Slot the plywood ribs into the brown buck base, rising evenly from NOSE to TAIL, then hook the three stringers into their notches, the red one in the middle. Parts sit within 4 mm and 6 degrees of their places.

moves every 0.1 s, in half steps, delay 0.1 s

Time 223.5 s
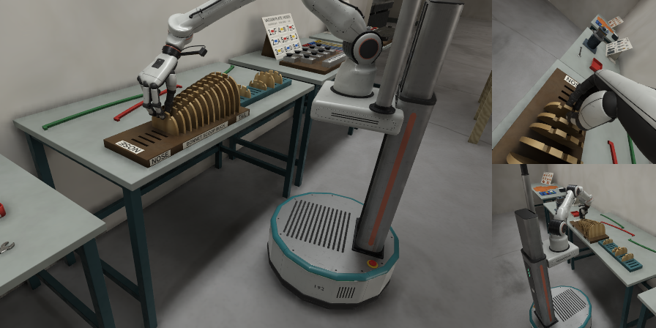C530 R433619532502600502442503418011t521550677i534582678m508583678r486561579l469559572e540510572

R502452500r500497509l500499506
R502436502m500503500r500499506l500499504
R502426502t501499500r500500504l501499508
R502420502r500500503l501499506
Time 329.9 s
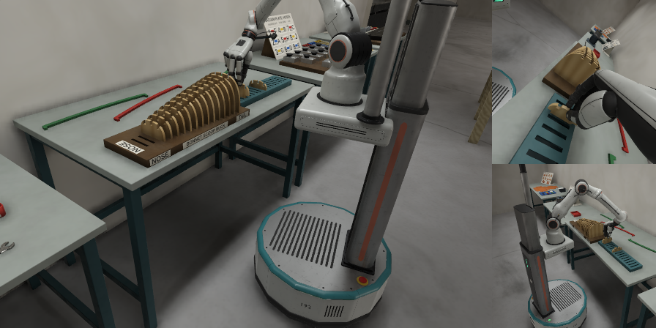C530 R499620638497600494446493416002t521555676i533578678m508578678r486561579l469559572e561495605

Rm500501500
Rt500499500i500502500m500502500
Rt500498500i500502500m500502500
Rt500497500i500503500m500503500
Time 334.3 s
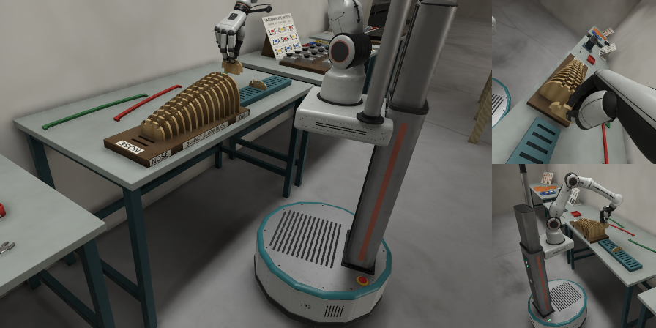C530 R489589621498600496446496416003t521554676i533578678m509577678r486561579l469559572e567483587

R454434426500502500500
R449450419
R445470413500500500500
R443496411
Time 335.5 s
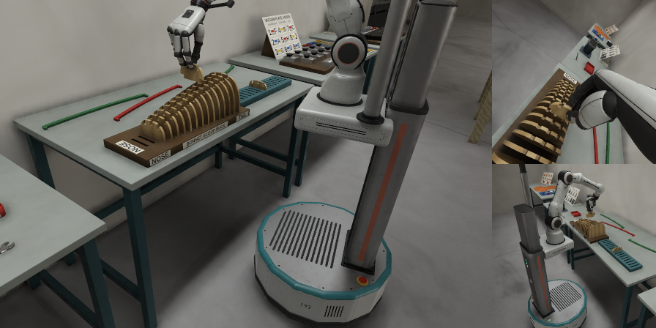C530 R452585564502600500445501416003t521554676i533578678m509577678r486561579l469559572e558481568

R445524413502502504500
R443524415
R443524413500500504500
R443526413
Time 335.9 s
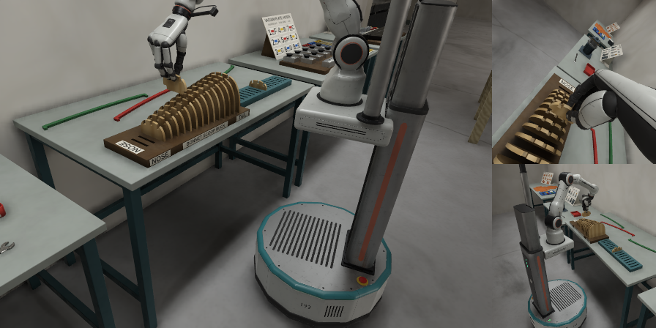C530 R440590544502600502445502417003t521554676i533578678m509577678r486561579l469559572e549485562

R443528413500500504500
R443530413
R445530417502500502500
R450532423
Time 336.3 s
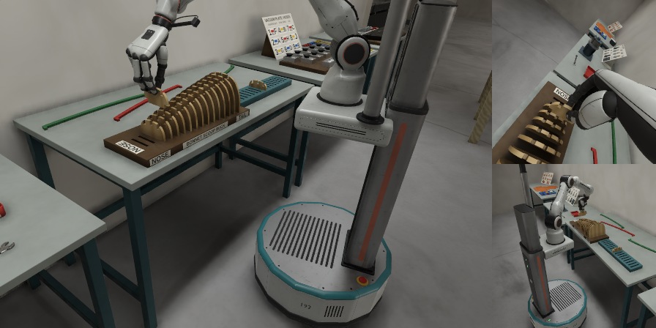C530 R427596525503600503445504417003t521554676i533578678m509577678r486561579l469559572e538493556

R454534430502500502500
R465538448504502502500t501515495i499494498
R478544465508502500500
R489550485514502497500
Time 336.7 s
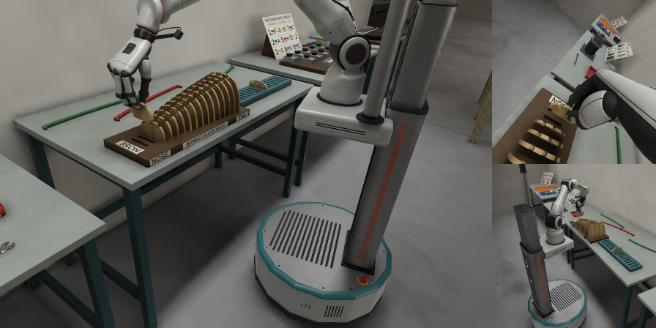C530 R418605511505600507445508417003t521554676i533578678m509578678r486561579l469559572e528503549

R494552492520502493500
R498548492525502489500
R497540490529502488500
R498532492526502491500
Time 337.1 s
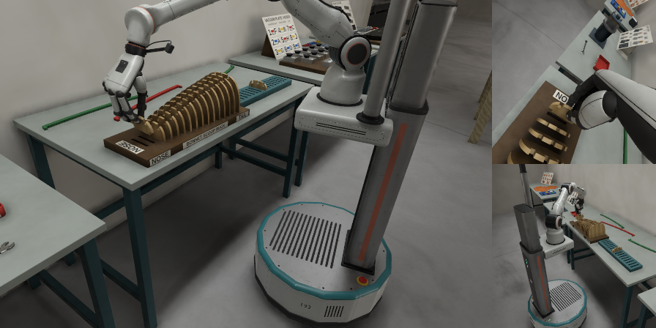C530 R417616509513597523445526421003t521554676i534578678m509578678r486561579l469559572e521512543

R498526496522502491500
R498518498518500493500
R500510498512500495500
R502504498
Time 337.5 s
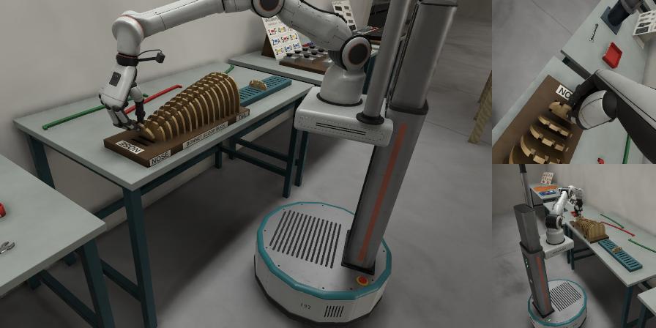C530 R417621508519591537446541426003t521554676i534578678m509578678r486561579l469559572e516523537

hold
hold
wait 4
R502498504
hold
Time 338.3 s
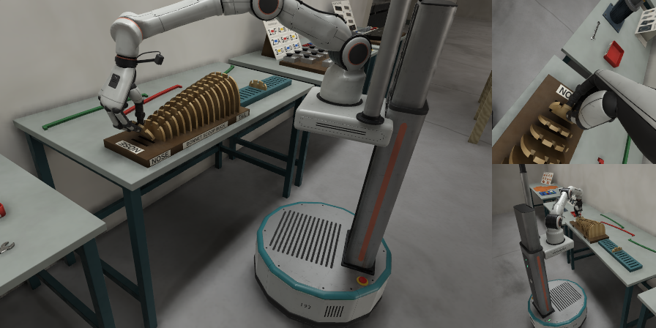C530 R417621508520590538446542427003t521554676i534578678m509578678r486561579l469559572e516525536

R504496504
R504496502
hold
hold
R504496504
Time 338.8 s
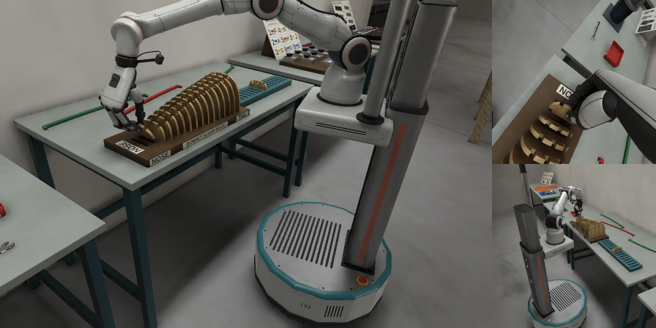C530 R417621508520590538446542427003t521554676i534578678m509578678r486561579l469559572e516525536

R508496506496498500500
R508494508494498500500
R509494510494498500500
R506496506494500500500
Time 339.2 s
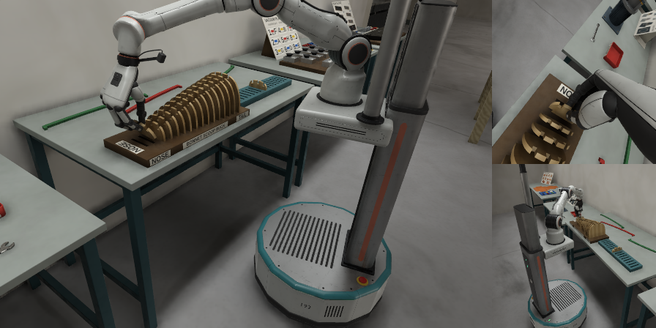C530 R418621510519592535447540425003t521554676i534578678m509578678r486561579l469559572e517522538

hold
hold
hold
R504500502
R504504502
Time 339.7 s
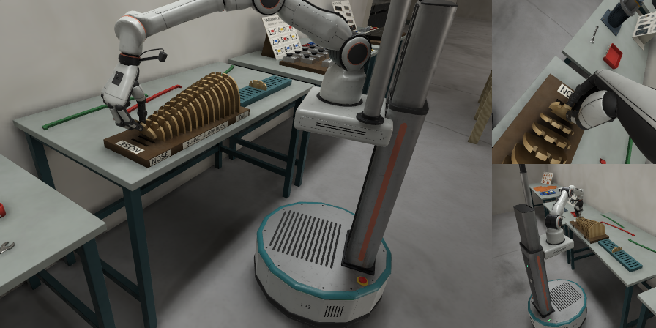C530 R418621510519592534447539424003t521554676i534578678m509578678r486561579l469559572e517522538

R502506502
R502506500
R502504500
R502504502
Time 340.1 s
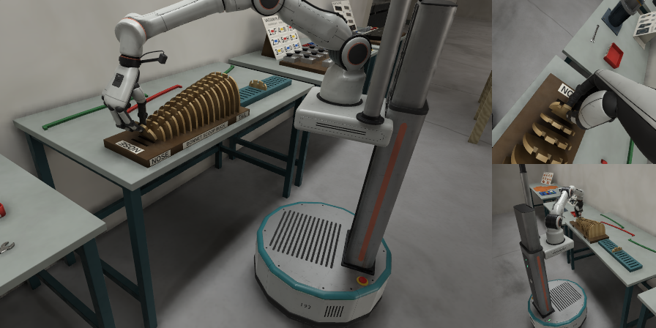C530 R418623510520592534447539425003t521554676i534578678m509578678r486561579l469559572e516522538

R502504502
R504504502
R504504500
R504504502
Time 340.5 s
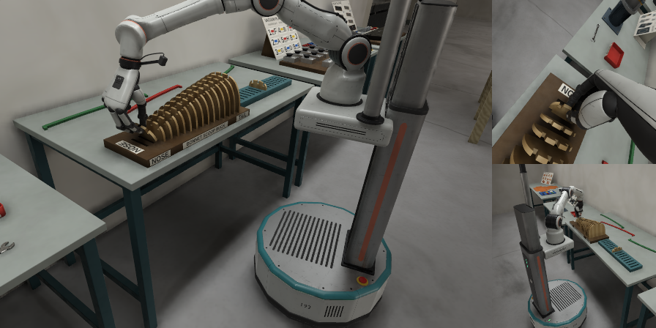C530 R418624510519592534447539424003t521554676i534578678m509578678r486561579l469559572e516523538

R502506502
R502498502
R504496502
hold
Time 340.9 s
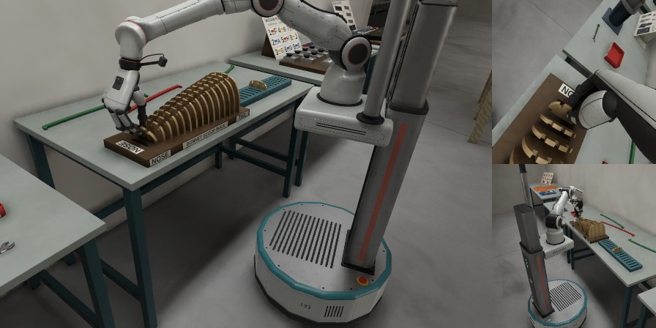C530 R418624509520592534447539424002t521554676i534578678m509578678r486561579l469559572e516523538

hold
hold
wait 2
R502496504496498504500
R504494506488498509500
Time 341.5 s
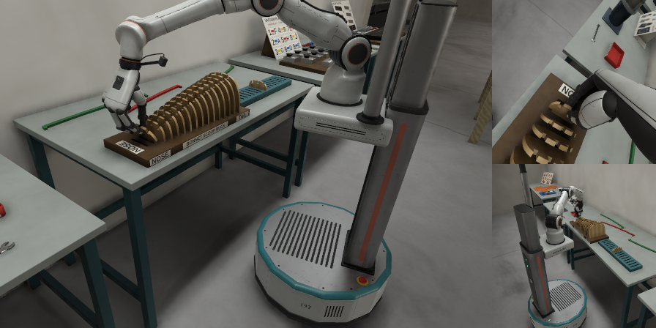C530 R418624509519592533447538424002t521554676i534578678m509578678r486561579l469559572e516523538

R506494508481500513500
R511496509477502517500
R513496509479502517500
R515498509481500513500
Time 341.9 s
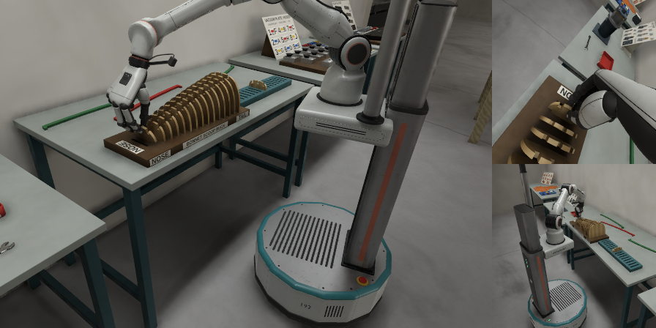C530 R419624510509598520444522420002t521554676i534578678m509578678r486561579l469559572e520514543

R515500509483500511500
R515502511484500507500
R515504511484498505500t503514496m499492496
R511508511484496501500
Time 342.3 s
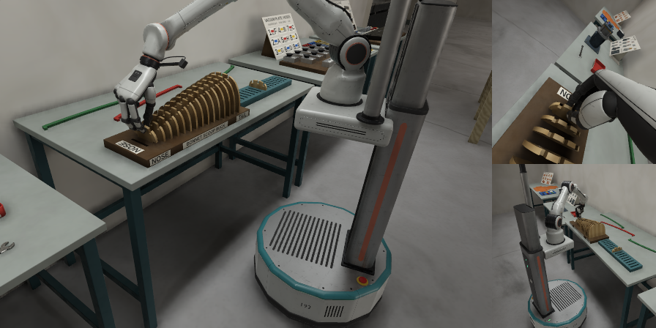C530 R421624512502600508443507418002t521554676i534578678m509578678r486561579l469559572e524507547

R505508512486498497500
R503508510488498497500
R502506508492498498500
R502506506
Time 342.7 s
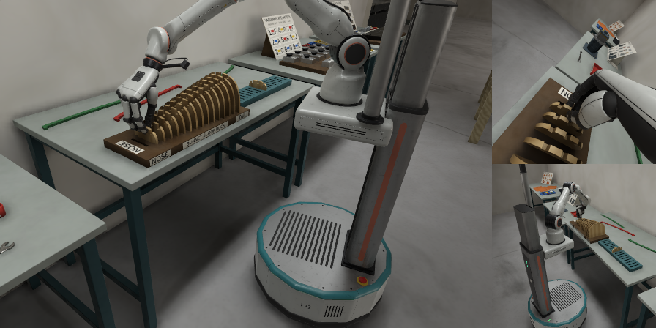C530 R421626513502600499445500416002t521554676i534578678m509577678r486561579l469559572e523509551

R502506504500500498500
hold
R502504502
hold
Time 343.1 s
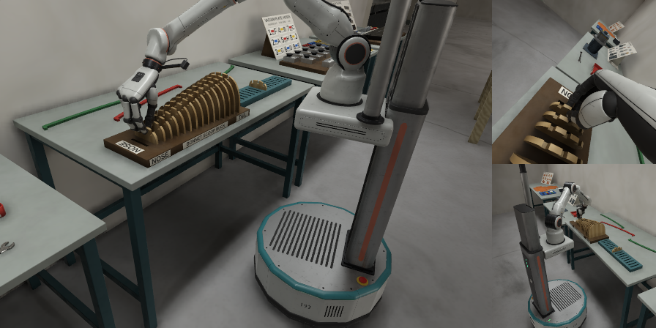C530 R421626514503600498445500416002t521554676i534578678m509577677r486561579l469559572e522510551

hold
R502498502
hold
hold
hold
R502498502
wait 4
Rt501507498i499496499m500497499
Rt499500500i500499500m500499500
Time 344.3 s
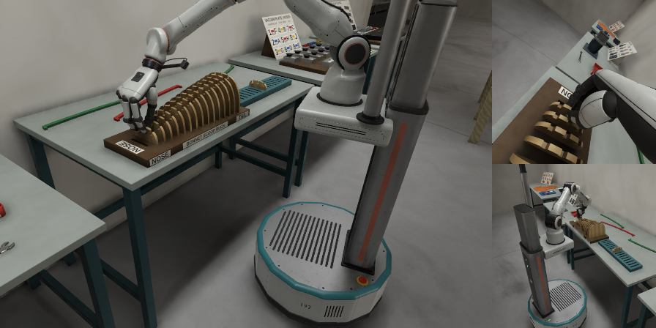C530 R421626514503600498445500416002t521554676i534578678m509577677r486561579l469559572e522510551

Rt500499500i500501500m500501500r501500500l499500500
Rt500499500i500502500m500502500
Rt500499500i500503500m500503500
Rt500498500i500503500m500503500r499500500l501500500
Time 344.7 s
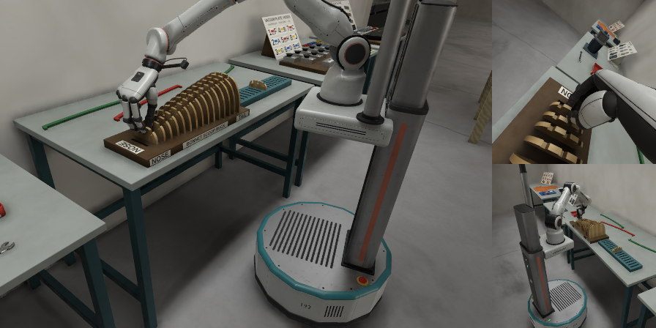C530 R421626514503600498445500416006t521552677i534580678m509579678r487561579l468559572e522510551

Rt500497500
hold
Rt500496500
hold
Rt500496500
R504502502t500495501
R502498502
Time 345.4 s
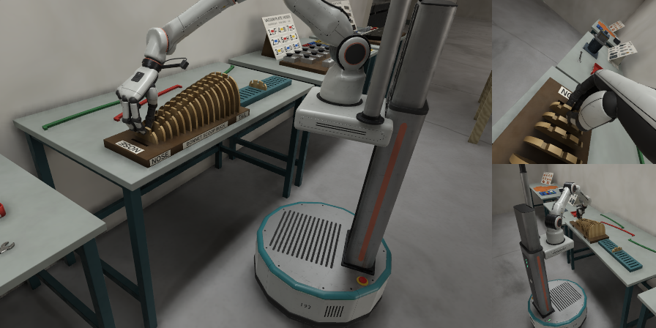C530 R421626514503600498445500416009t522552675i534582678m509582678r486560579l468559572e522510551

R502490502
R504474504t499491501i500504500m500504500r500500504l501498504
R506452506t499490501r500498505
R515442519m500504500r500497510l501497508
